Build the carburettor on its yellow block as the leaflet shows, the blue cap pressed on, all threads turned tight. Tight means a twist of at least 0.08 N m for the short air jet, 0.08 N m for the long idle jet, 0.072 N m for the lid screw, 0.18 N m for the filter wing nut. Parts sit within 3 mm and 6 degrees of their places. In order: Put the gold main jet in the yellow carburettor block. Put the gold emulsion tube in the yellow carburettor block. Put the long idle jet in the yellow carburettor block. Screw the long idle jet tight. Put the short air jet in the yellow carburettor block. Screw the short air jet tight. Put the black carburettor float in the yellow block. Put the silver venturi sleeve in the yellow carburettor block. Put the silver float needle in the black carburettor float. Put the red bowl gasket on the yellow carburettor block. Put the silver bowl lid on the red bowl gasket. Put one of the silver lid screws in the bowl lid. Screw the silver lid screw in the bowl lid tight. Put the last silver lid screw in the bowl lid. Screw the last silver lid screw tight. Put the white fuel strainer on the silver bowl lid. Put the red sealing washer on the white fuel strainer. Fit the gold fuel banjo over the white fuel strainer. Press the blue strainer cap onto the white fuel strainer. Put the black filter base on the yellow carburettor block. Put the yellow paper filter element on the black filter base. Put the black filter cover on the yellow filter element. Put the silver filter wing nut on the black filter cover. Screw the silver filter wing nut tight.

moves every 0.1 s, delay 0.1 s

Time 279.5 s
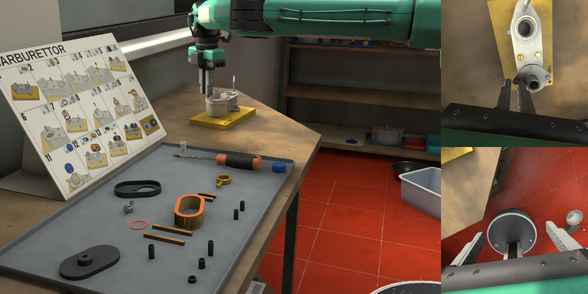C520 R580533594499600499560501580110e653490651 L488573583499600501574501433013e516509493

L501499499500448500500e501500505
L501500499500447500500
L501499499500447500500
L501499499501447500500e500500504
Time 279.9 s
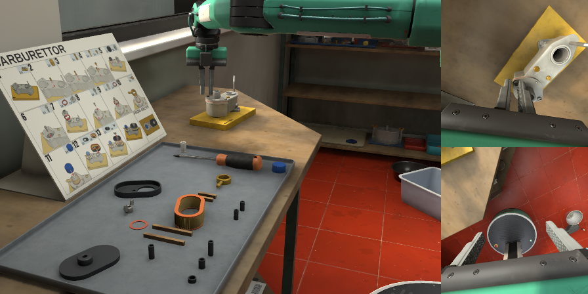C520 R580533594499600499560501580110e653490651 L488573583499600501598501517013e516509493

L501499499501448500500
L501499498501448500500
L502499498500447499500e501501502
L502499498500447499500
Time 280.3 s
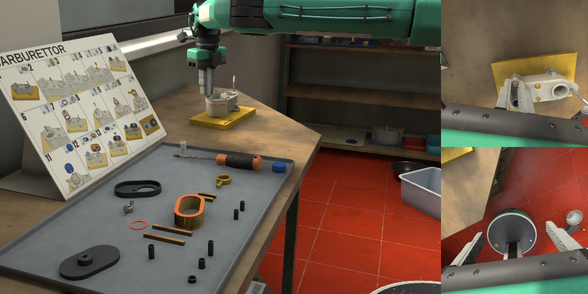C520 R580533594499600499560501580110e653490651 L488573583499600501564500577013e516509493

L502499499500450500500e501499502
L502502499500462500500
L501503499501476500500
L501503499501488500500
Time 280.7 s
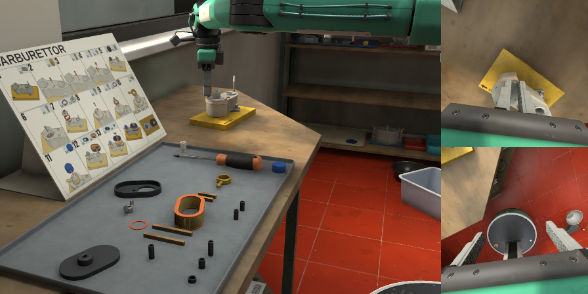C520 R580533594499600499560501580110e653490651 L489574583500600501494499600013e515508493

L500501499500495500500
hold
hold
L501498499500500501487
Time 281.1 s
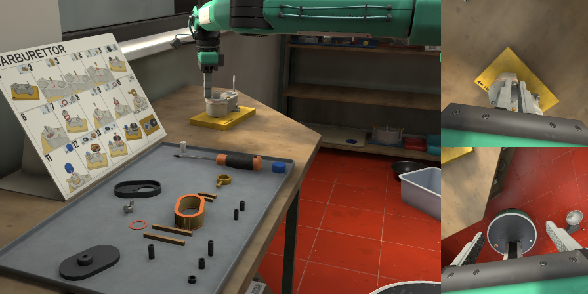C520 R580533594500600499560501580110e653490651 L488575583500600501486499599013e516509493

hold
L501499498500500500500
hold
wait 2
L501499499500521500500
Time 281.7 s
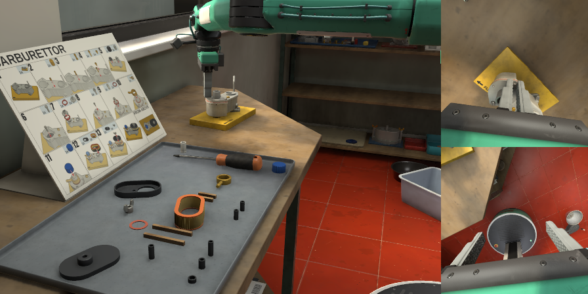C520 R580533594499600499560501580110e653490651 L488575583499600501486499599008e515509493

L501499499500541500500e501501504
L501499498500548500500
L501499498499548500500
L501499498499548500500e502501503
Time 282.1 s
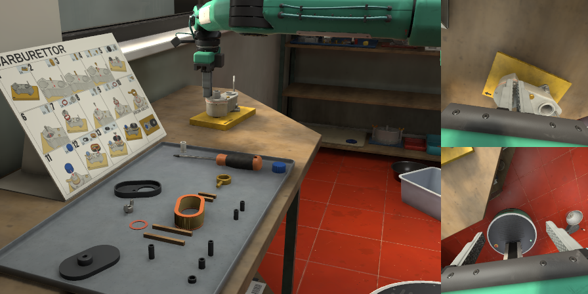C520 R580533594499600499560501580110e653490651 L488575583499600502543499590008e515509493

L501499498499548500500
L501499498499548501500
L501499498500548501500
L501499497500548500500e500500503
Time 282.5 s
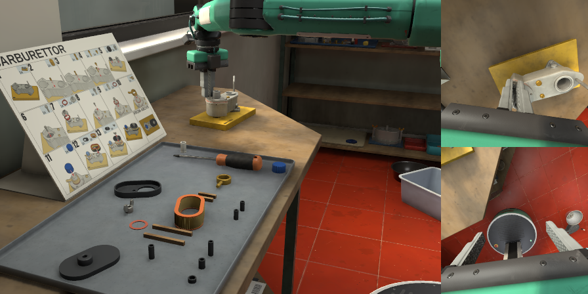C520 R580533594499600499560501580110e653490651 L488575583499600501589500546008e515509493

L501499497499549500500
L500499497499549500500
L500499497499548500500
L500499497500548501500e500500504
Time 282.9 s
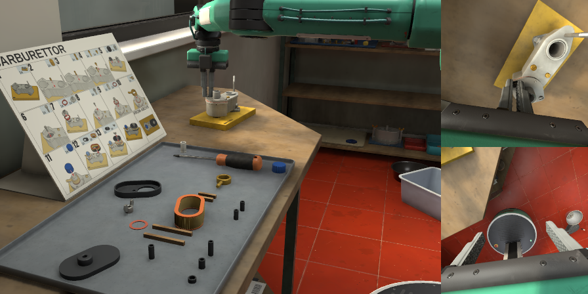C520 R580533594499600499560501580110e653490651 L489575583500600501597501474008e515510493

L500499498500548501500
L500499498499548501500
L500499498499547501500
L499499498500542500500e502500503
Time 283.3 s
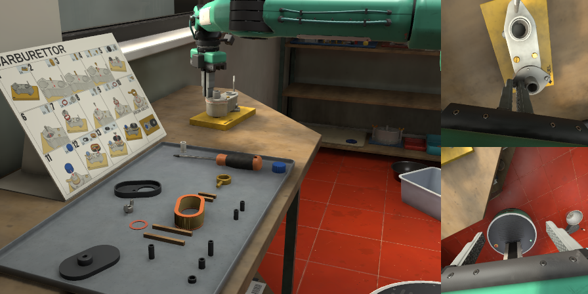C520 R580533594499600499560501580110e653491651 L489575583500600501547501412008e515511493

L499499498500537500500
L499499498500534501500
L500499498500534501500
L500499498500534501500
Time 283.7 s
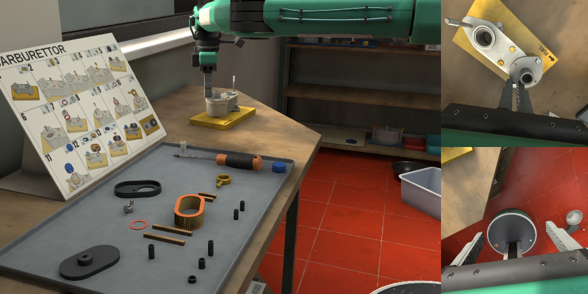C520 R580533594500600499560501580110e653490651 L489575583500600501492501400008e515511493

L500499498500534500500
L500499498500533500500e501500503
L501499498499533501500
L501499498499534501500
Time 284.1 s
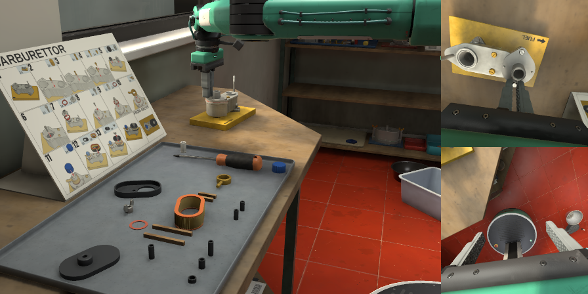C520 R580533594499600499560501580110e653490651 L488575583499600502444501417008e515511492

L500499498500532500500
L500499498500523500500
L500499498500514500500e501498505
hold
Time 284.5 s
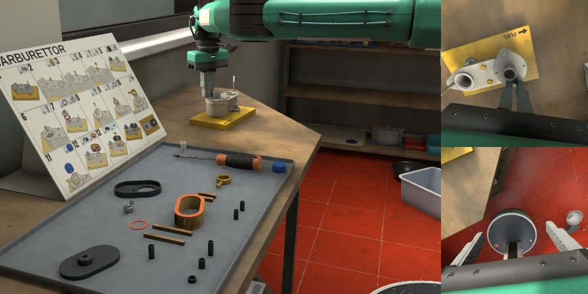C520 R580533594499600499560501580110e653490651 L489575583499600501416500446008e515511492

hold
hold
L500499498500500500510
L500499498500500500505
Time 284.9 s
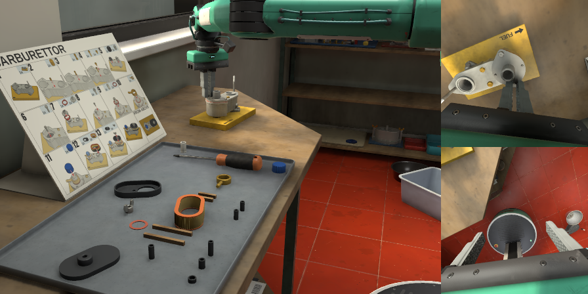C520 R580533594499600499560501580110e653490651 L489575583500600501414501449014e515510492

hold
hold
L501498500
hold
hold
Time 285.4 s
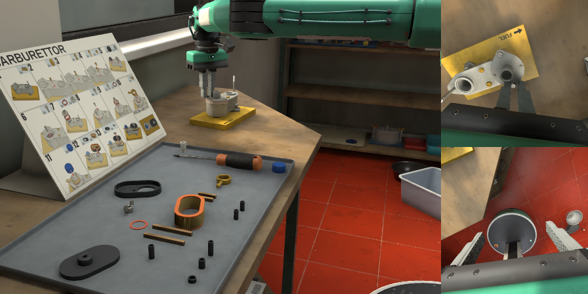C520 R580533594499600499560501580110e653490651 L488575583500600501414501449013e515510492

L501499499
hold
L501492499
L501479499
L499471493500497501500
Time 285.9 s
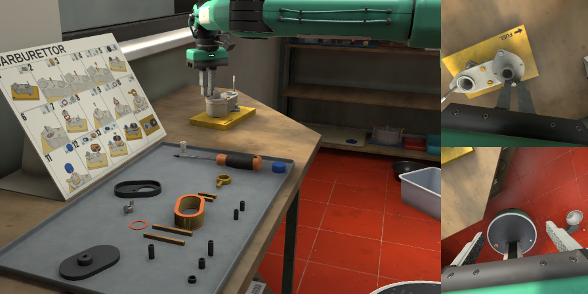C520 R580533594500600499560501580110e653490651 L488571583500600501414500449013e515509492

L497473481500493500500
L494480468500490500500
L492490458500488500500
L491496452499487499510e492496458
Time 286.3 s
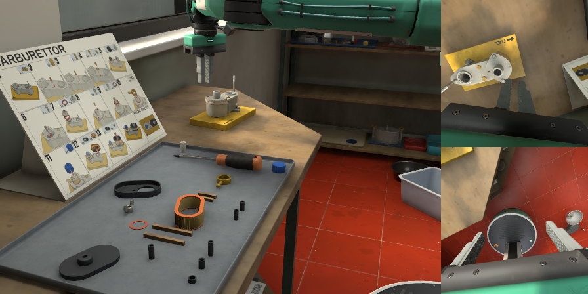C520 R580533594499600499560501580110e653490651 L486563570499600501422500437013e512505479

L491498451499486499500e494496457
L492499452500486500500e495500458
L492500453500487500500e497502460
L491502452500487499500e500501459
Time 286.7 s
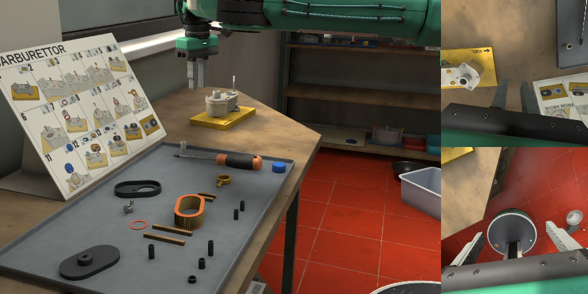C520 R580533594500600499560501580110e653490651 L482562549499600501437500422023e509504459

L491503452500487499500
L491506453499487500500
L492510455499487500500
L493519459500487500500
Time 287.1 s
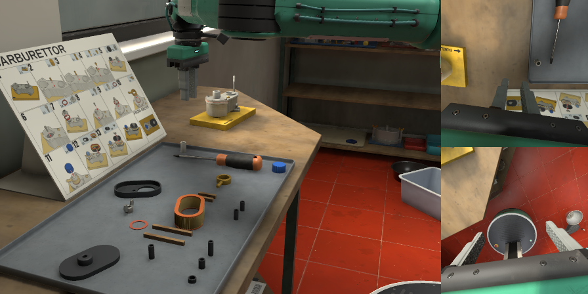C520 R580533594499600499560501580110e653490651 L477566528499600501454500411023e511505440

L494526465500487500500
L496528475499489500500e503509486
L499526488499492500500e501508497
L501518496500496500500e500505500
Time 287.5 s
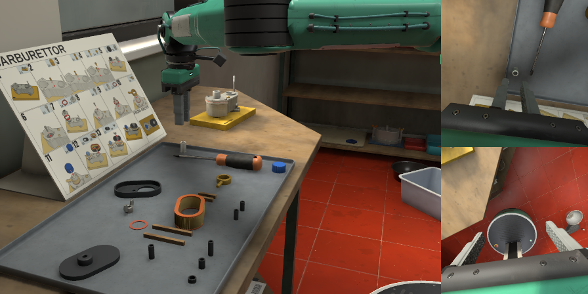C520 R580533593500600499560501580110e653490651 L475576517499600500468500405023e513509432

L501510499e500504501
L501503500
hold
hold
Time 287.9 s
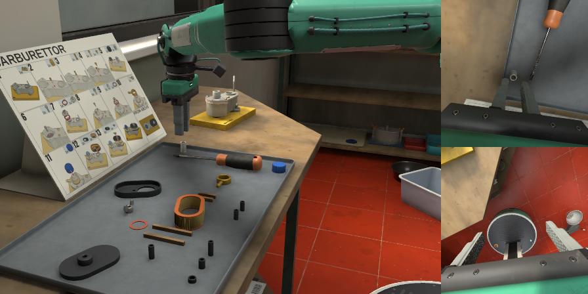C520 R580533594500600499560501580110e653491651 L475581517500600501470500405023e513510432

L501500500
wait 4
L502498500
L502498501
hold
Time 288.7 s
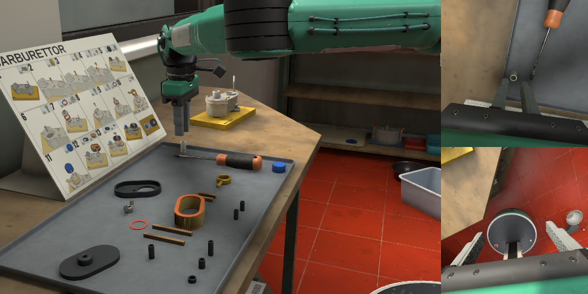C520 R580533594500600499560501580110e653490651 L475581517500600501470500405023e513511432

hold
hold
L502507501500499500500
L503514501
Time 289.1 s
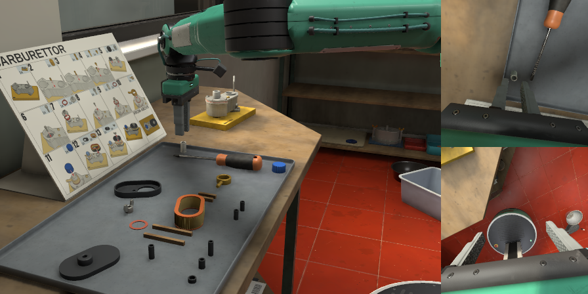C520 R580533593500600499560501580110e653490651 L475582517500600501471500404023e513511433

L503515501
L502511501
L501506500
hold
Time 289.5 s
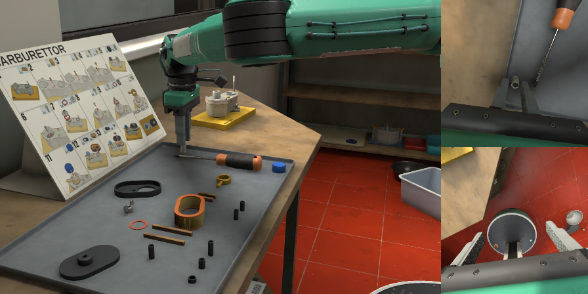C520 R580533594500600499560501580110e653490651 L475588518500600500471500404023e512513433

hold
L501499500500500500477
hold
hold
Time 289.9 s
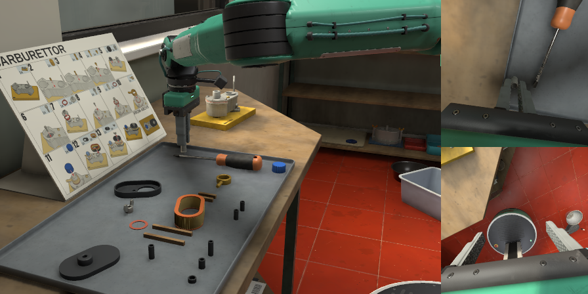C520 R580533594500600499560501580110e653490651 L475588518500600500471500404013e512513433

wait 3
L501494500
L501487500
L501479500
L502472500500499501500
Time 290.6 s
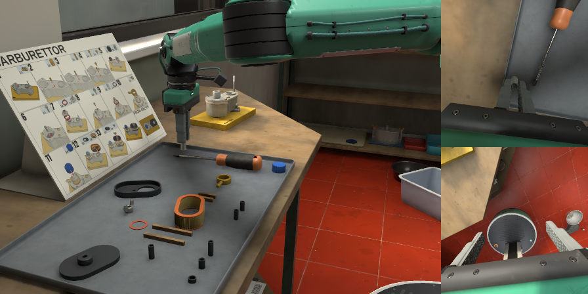C520 R580533594500600499560501580110e653490651 L475586518500600501471500404013e512513433

L502464502500495500500e499487501
L503459506500490500500e499482505
L506457516500488500500
L509458525499487500500
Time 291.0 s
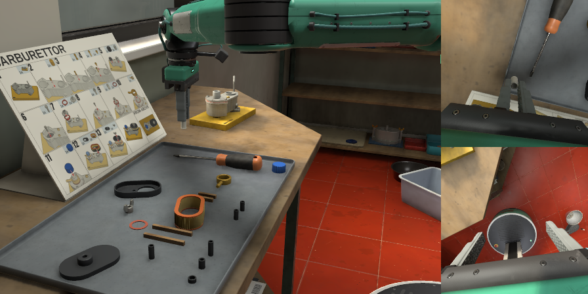C520 R580533593500600500560501580110e653490651 L476569520499600501481501402013e512505434

L511464534499486500500
L513473541500486500500
L516483546500486500500e495492543
L517489548500486500500e497492545
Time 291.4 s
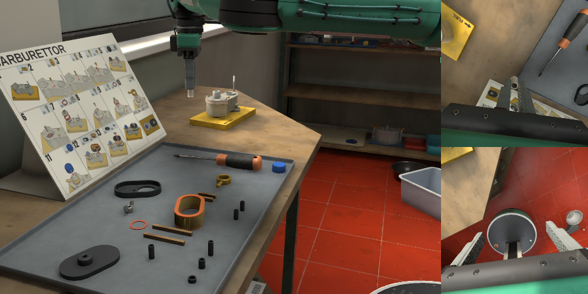C520 R580533594500600499560501580110e653490651 L481555536500600500502500400013e510500449

L516494549500486500500e499495547
L516497549501486500500e501498546
L517499549501486500500
L517500549500486501500
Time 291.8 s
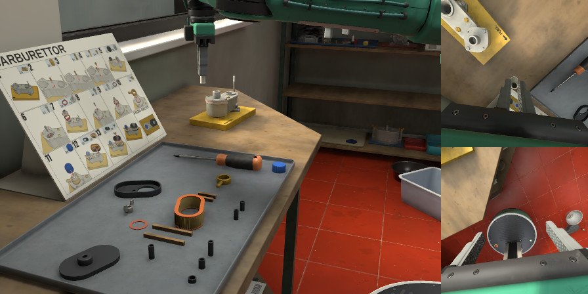C520 R580533594500600499560501580110e653490651 L488553557500600500524500403013e510499469

L516504547500487501500
L514509543501488501500
L510515529501491500500e507508532
L505518514501495500500e504508518
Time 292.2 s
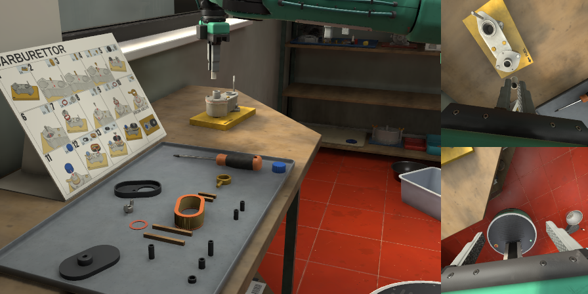C520 R580533594499600499560501580110e653490651 L494556577500600500542500409013e514501486

L502513503501498500500
L501508499
L501503498
L501502499
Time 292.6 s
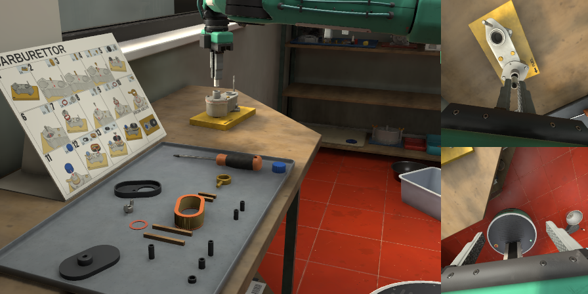C520 R580533594499600499560501580110e653490651 L495562579500600501545501411013e514503487

hold
L500500499
hold
hold
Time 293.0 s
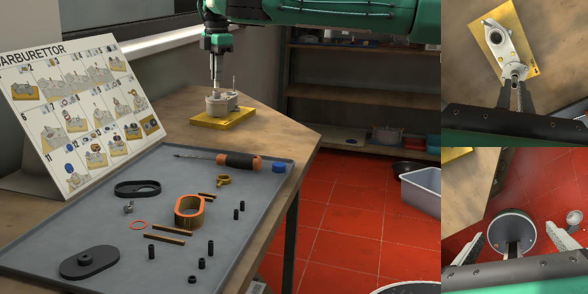C520 R580533594499600499560501580110e653490651 L495563579500600501545501411013e514503487

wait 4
L501499498
hold
hold
hold
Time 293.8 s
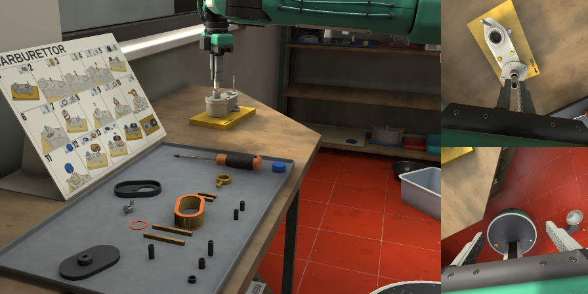C520 R580533594499600499560501580110e653490651 L495563579500600501545501411013e514503487

L500500499
L501502499500499501500
L501504498
L501504499
L501504499
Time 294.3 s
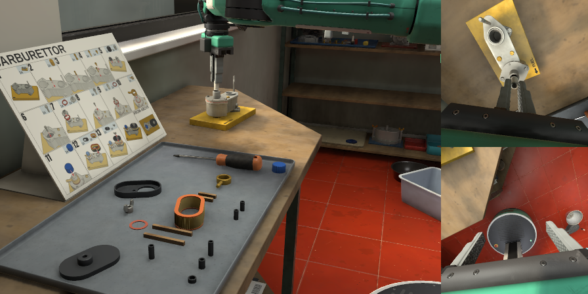C520 R580533594499600499560501580110e653490651 L495564579499600501546501411013e514504487

L501505499
L501505499
L500505499
L500504499
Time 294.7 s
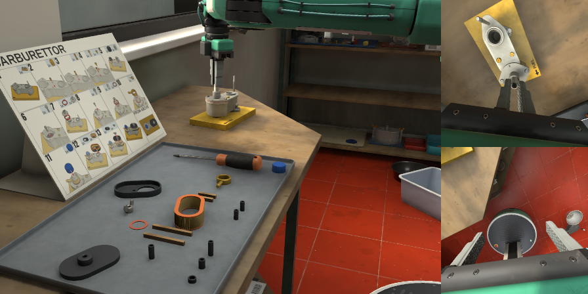C520 R580533594499600499560501580110e653490651 L495567579500600501545501411013e514505487

L501505499
L501505499
L500504499
L500503499500500500510
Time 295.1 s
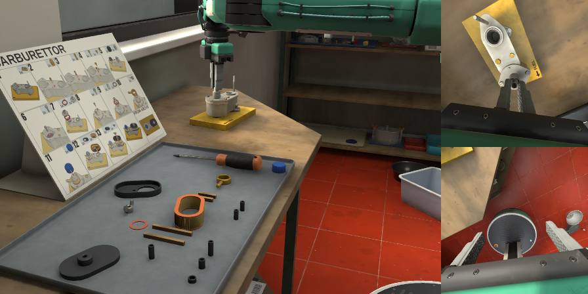C520 R580533594499600499560501580110e653490651 L495569579500600501545501411013e514507487

L500501499500500500506
hold
hold
hold
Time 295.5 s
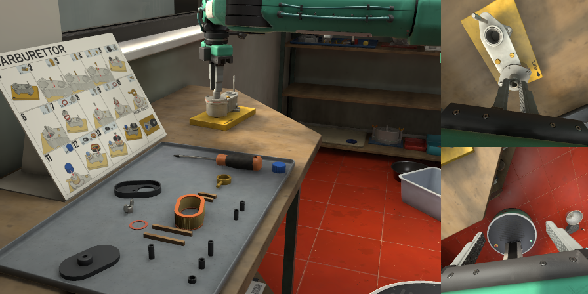C520 R580533594499600499560501580110e653490651 L495570579500600501545501411019e514507487

hold
L501493499
L501486497
L498480485500494500500e497490488
L495479470500488500500e494487472
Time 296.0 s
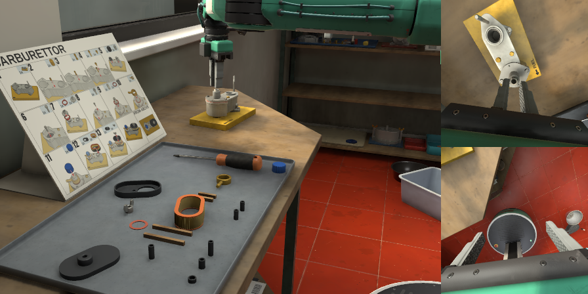C520 R580533594499600499560501580110e653490651 L494565577499600501549501413019e513504484

L492486457500484500500e492493462
L490494449500483500523e493497454
L490498447500483500500e495499451
L490499447500483499500e497501454
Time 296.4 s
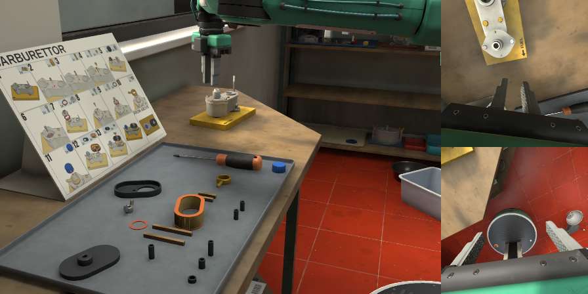C520 R580533594499600499560501580110e653490651 L490561556499600501569502428042e510501464

L490500447500482499500e500501453
L490502446499482500500e503502453
L490502446499483500500e505502455
L490502447500483499500e507503456
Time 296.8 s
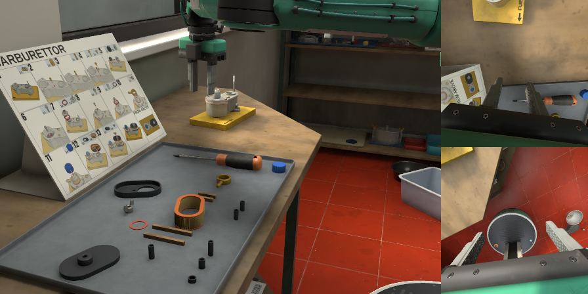C520 R580533594499600499560501580110e653490651 L485562532499600501586501449042e511502442

L490503448500483499500e509504458
L490505448499483500500e511504460
L491506448499482500500
L491506448500482500500
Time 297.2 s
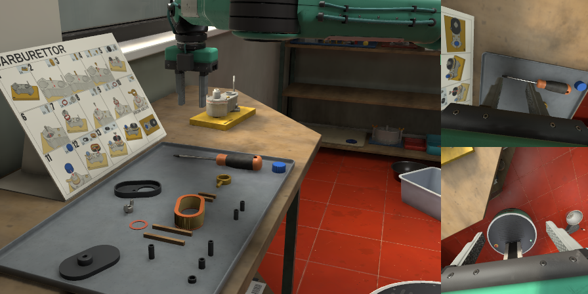C520 R580533594500600499560501580110e653490651 L480564509499600501596501474042e516503422

L490506447500483500500
L490506447499483500500
L491507448499483500500e517503469
L491507448500483500500e518501471
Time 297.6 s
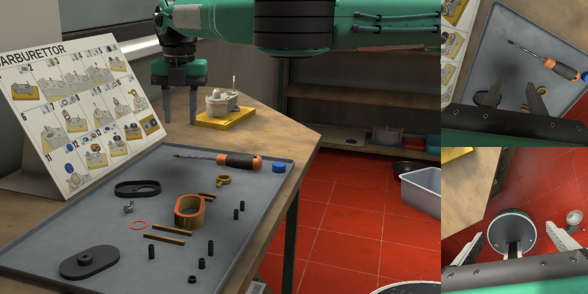C520 R580533593500600499560501580110e653490651 L475568486499600501600501500042e524506406

L490506447500482500500
L490506448500482500500
L490506448500483500500
L491506448499483500500
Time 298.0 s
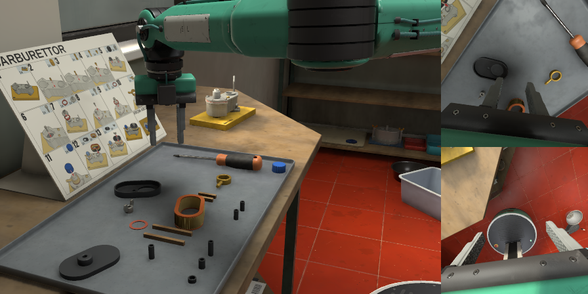C520 R580533593500600499560501580110e653490651 L470571462500600501596500527042e533508393

L491505449499483500500
L490506449500483500500
L491509450500483500500
L492512453500483500500
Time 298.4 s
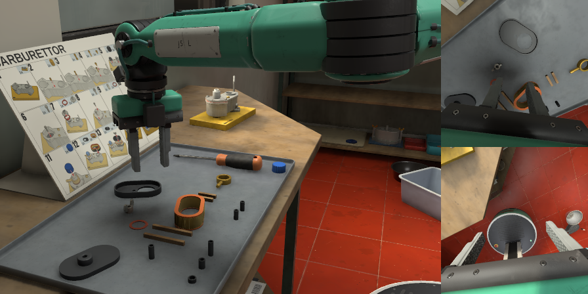C520 R580533593500600499560501580110e653490651 L465575439500600501586499551042e541509385

L494516466499487501500
L497518480499492501500
L499513492
L501505498500499500500
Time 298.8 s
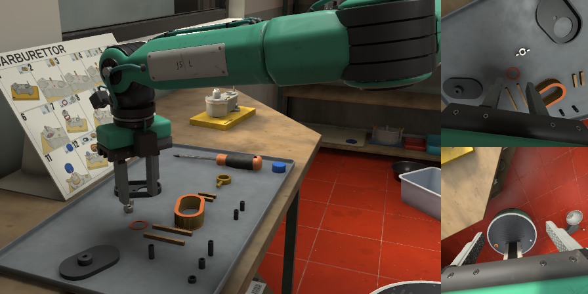C520 R580533593500600499560501580110e653490651 L463582429500600501578500562042e543510383

L501501501
hold
L502499500
L502499500
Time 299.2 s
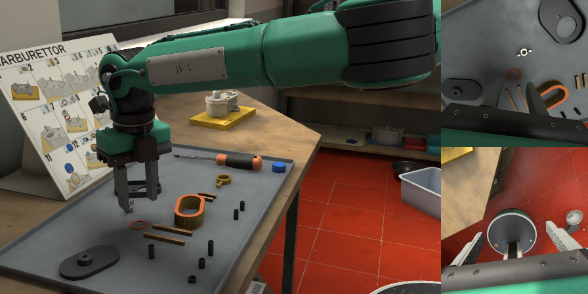C520 R580533593500600499560501580110e653490651 L463583429500600501578500563042e543510383

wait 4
L501498501
hold
hold
hold
L501506500
